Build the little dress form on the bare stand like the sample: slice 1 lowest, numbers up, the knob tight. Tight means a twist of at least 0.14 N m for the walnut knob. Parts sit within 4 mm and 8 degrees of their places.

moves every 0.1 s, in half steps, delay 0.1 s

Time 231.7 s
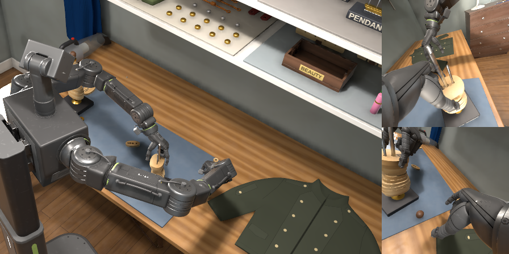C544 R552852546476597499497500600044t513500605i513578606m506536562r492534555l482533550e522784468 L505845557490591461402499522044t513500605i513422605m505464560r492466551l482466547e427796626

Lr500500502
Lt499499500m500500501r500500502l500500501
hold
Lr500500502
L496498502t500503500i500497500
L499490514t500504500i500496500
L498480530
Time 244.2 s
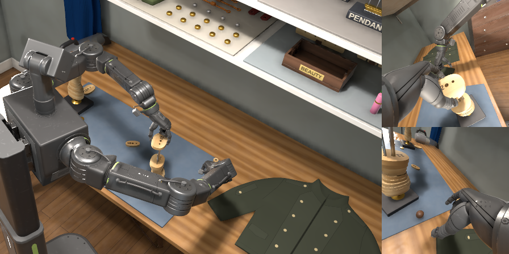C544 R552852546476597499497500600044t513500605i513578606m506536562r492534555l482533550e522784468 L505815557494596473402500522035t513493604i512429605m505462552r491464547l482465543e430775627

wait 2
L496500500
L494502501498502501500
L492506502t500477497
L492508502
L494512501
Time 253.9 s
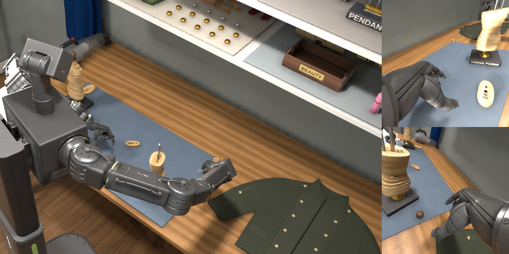C544 R551852546476597499497500600044t513500605i513578606m506536562r492534555l482533550e522784469 L447868595523587457412500452038t512496604i512426606m505463563r492466555l482467550e353804634

B507511524
B509516534
B511521544
L496500502500500500500 B514525552
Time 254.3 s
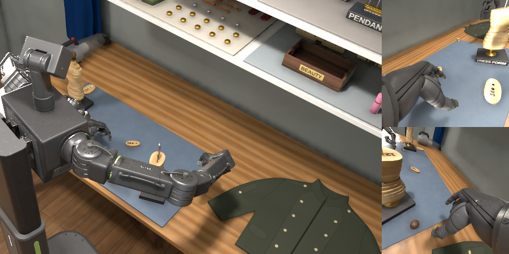C544 R549852559476597498491500600044t513500605i513578606m506536562r492534555l482533550e524784481 L442868602526588459415500447038t512496604i512426606m505463563r492466555l482467550e345804635

B516528560
B517531567
B518534573
B519536578
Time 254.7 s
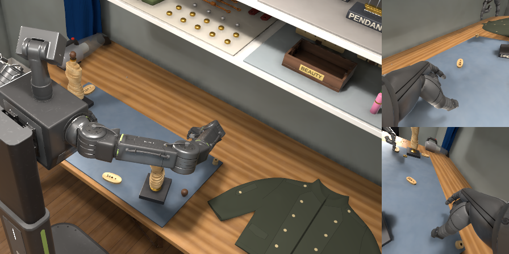C544 R537852597476597494474500597044t513500605i513578606m506536562r492534555l482533550e525784515 L424868621532588464425500433038t512496604i512426606m505463563r492466555l482467550e323804637

B520538581
B521540584
B521540584
B521539584
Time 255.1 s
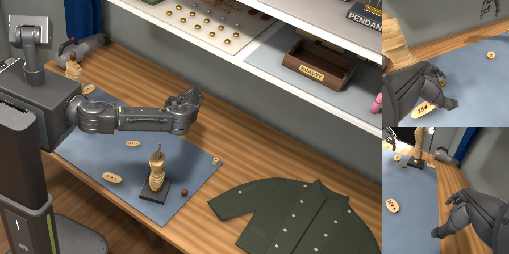C544 R510852643479597488453500588044t513500605i513578606m506536562r492534555l482533550e518784561 L395868640540588472443500418038t512496604i512426606m505463563r492466555l482467550e293804633

B520539582
B520538580
L498498496 B519535575
B517532570
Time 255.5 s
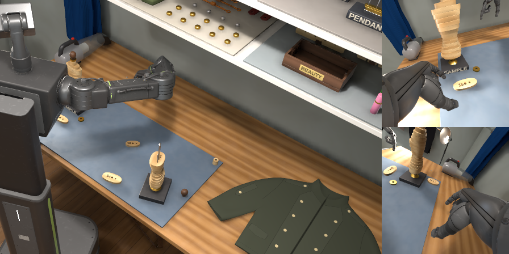C544 R472852683482597484433500574044t513500605i513578606m506536562r492534555l482533550e499784605 L361868653545588483464500407038t512496604i512426606m505463563r492466555l482467550e263804622

B516530563
B514526556
B512522548
B510518539
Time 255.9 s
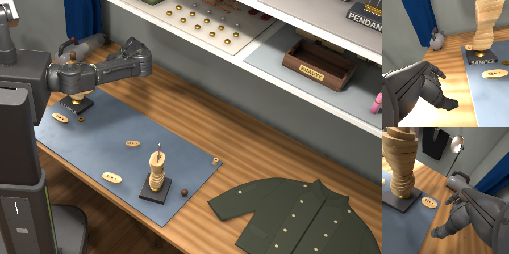C544 R436852707486597481421500561044t513500605i513578606m506536562r492534555l482533550e478784636 L332868657548587491482500402038t512496604i512426606m505463563r492466555l482467550e243804608

B508513528
B505508518
B502504509
hold
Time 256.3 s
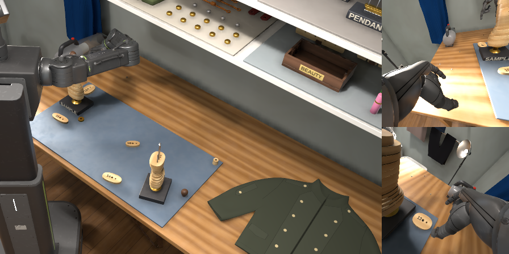C544 R417852716487597479415500553044t513500605i513578606m506536562r492534555l482533550e465784649 L318868657548587496491500400038t512496604i512426606m505463563r492466555l482467550e234804600

hold
hold
hold
hold
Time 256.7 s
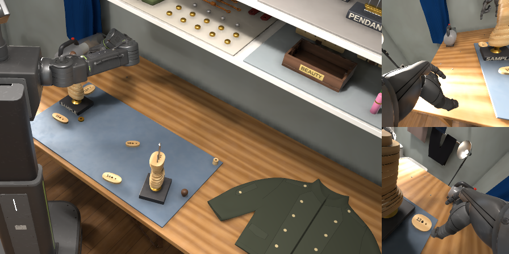C544 R417852716487597479415500553044t513500605i513578606m506536562r492534555l482533550e465784649 L318868657548588496491500400038t512496604i512426606m505463563r492466555l482467550e233804600

hold
hold
hold
R503508496
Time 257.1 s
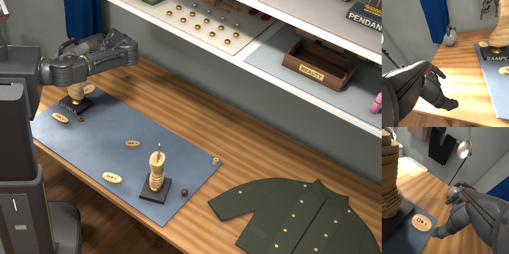C544 R417852717487597479415500553044t513500605i513578606m506536562r492534555l482533550e465784649 L318868657548588496491500400038t512496604i512426606m505463563r492466555l482467550e233804600

R504522495
R509544491500502500500
R514564488
R516582484
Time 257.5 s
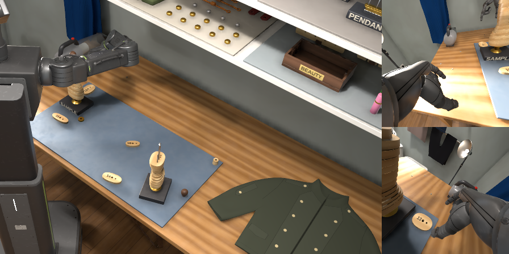C544 R417855716487597479415500553044t513500605i513578606m506536562r492534555l482533550e464785649 L318868657548588496491500400038t512496604i512426606m505463563r492466555l482467550e233804600

R517594486500502500500
R509590491500504500500
R500580496
R494560501502502499500e474530514
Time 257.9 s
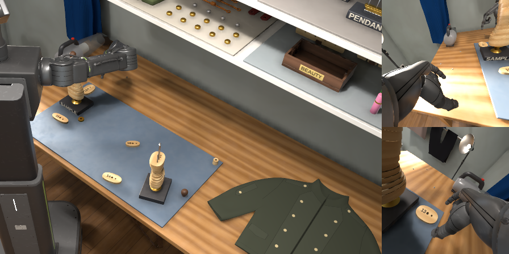C544 R420868714486597479416500554044t513500605i513578606m506536562r492534555l482533550e463792649 L318868657548588496491500400038t512496604i512426606m505463563r492466555l482467550e233804600

R490542503
hold
R496510500
hold
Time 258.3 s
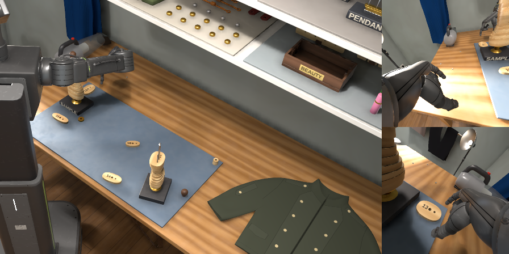C544 R419876715486597479416500555044t513500605i513578606m506536562r492534555l482533550e459796651 L318868657548588496491500400038t512496604i512426606m505463563r492466555l482467550e233804600

hold
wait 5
R502498499
hold
hold
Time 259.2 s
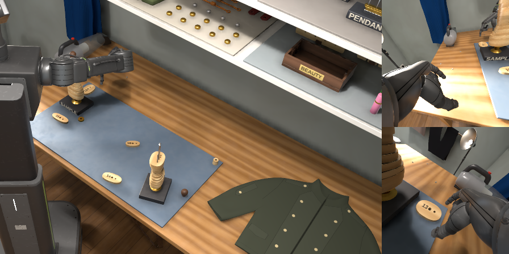C544 R419877715487597480416500555044t513500605i513578606m506536562r492534555l482533550e459797651 L318868657548588496491500400038t512496604i512426606m505463563r492466555l482467550e233804600

hold
R495506496
R487512493
R474526489
R464536488
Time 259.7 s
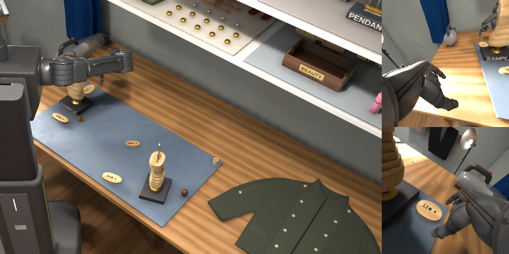C544 R418878715487597480416500555044t513500605i513578606m506536562r492534555l482533550e459797652 L318868657548588496491500400038t512496604i512426606m505463563r492466555l482467550e233804600

R461544487
R466548487
R475548488
R486542492
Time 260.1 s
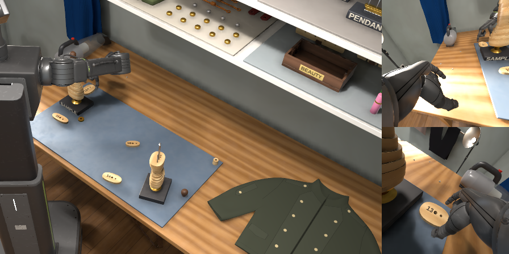C544 R412885713487597480416500555044t513500605i513578606m506536562r492534555l482533550e456801652 L318868657548588496491500400038t512496604i512426606m505463563r492466555l482467550e233804600

R493534495
R499524498
R499514498
hold
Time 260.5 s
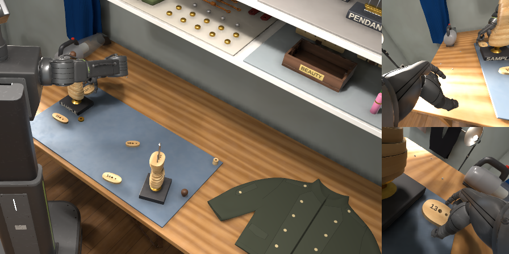C544 R411890713487597480416500555044t513500605i513578606m506536562r492534555l482533550e453805653 L318868657548588496491500400038t512496604i512426606m505463563r492466555l482467550e233804600

hold
Rt500502500i500499500
Rt500507500i500493500
Rt500511500i500489500
Rt500512500i500489500
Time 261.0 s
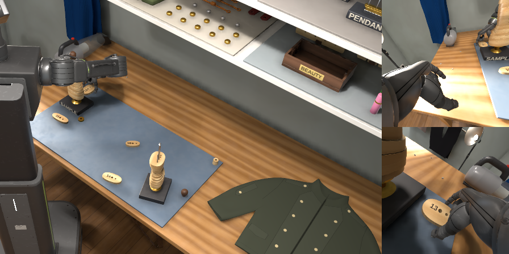C544 R411890713487597480416500555043t513500605i513576606m506536562r492534555l482533550e452806653 L318868657548587496491500400038t512496604i512426606m505463563r492466555l482467550e234804600

Rt500504500i500497500
Rt501513500i501489500m500500498r500500499l500500499
Rt501522498i502480497m500500497r500500497l500500498
Rt501525497i502478496
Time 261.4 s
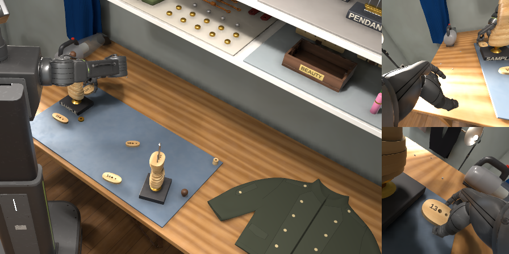C544 R411890713487597480416500555033t513507605i513569606m506536561r492534555l482533549e452806653 L318868657548587496491500400038t512496604i512426606m505463563r492466555l482467550e233804600

Rt501525495i502478495m500500497l501500498
Rm500500497r500500498l501501498
Rr500500498
Rt501524496m500500497r500500498l500500498
Rt500521497i501482497r500500498l500500498
R499502498500498500500t501517498i501486498m500500497r500500498
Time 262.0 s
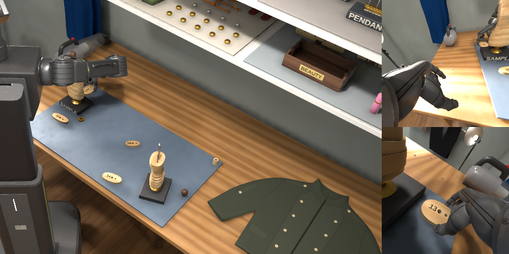C544 R411890713487597480416500555030t513508604i513566605m506536556r492534551l482534546e452806653 L318868657548588496491500400038t512496604i512426606m505463563r492466555l482467550e234804600

Rt500514499i500489499r500500498l500500498
Rt500512499i500491499m500501498r500501498l500501499
Rt500511499i501493499l500501499
R501500497t500512499i501492499m500501499
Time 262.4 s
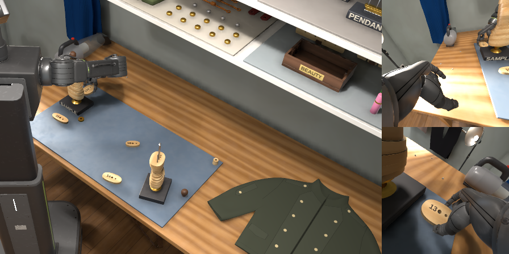C544 R411890713487597480416500554031t513508604i513567605m506537553r492535548l482534543e452806653 L318868657548588496491500400038t512496604i512426606m505463563r492466555l482467550e234804600

R501486497t500514499i501490499r499501499
R504470495t500518498i501485498
R521446488t501520497i502483497e538458491
R542430477i502482497e556446476
R573424462t501518498e571440459
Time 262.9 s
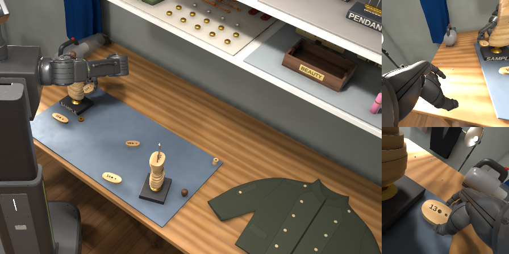C544 R411887713487597480416500554031t513509604i513568605m506538552r491536547l482535543e455803652 L318868657548587496491500400038t512496604i512426606m505463563r492466555l482467550e233804600

R596428450t501517498i501484497
R612432443
R621438438t501516498i501485498
R623442433t501515498i501486498
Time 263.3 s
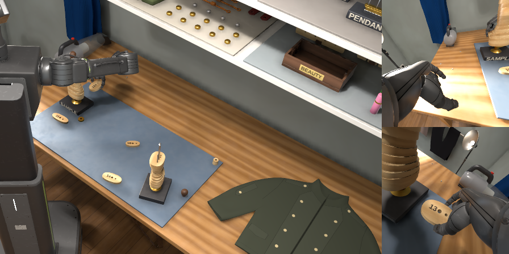C544 R424876706487597480416500554031t513509604i513567605m506538552r491536547l482535543e466794644 L318868657548587496491500400038t512496604i512426606m505463563r492466555l482467550e233804600

R619444426
R602448408
R577452392
R529466377
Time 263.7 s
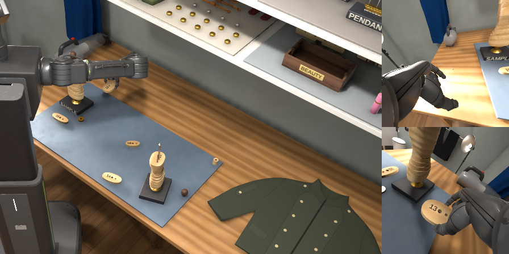C544 R442868696487597480416500554031t513509604i513568605m506538552r491536547l482535543e476788631 L318868657548588496491500400038t512496604i512426606m505463563r492466555l482467550e233804600

R481478374
R435492378
R408502386
R392508395
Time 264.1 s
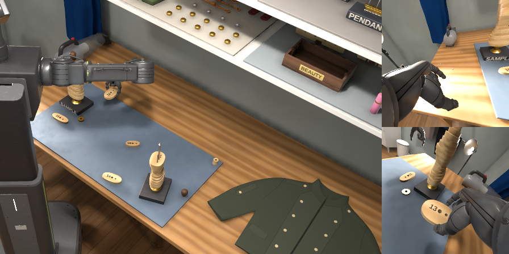C544 R443864677487597480416500554031t513509604i513568605m506538552r491536547l482535543e483781615 L318868657548588496491500400038t512496604i512426606m505463563r492466555l482467550e234804600

R384512401
R383512407
R386512412
R395510421
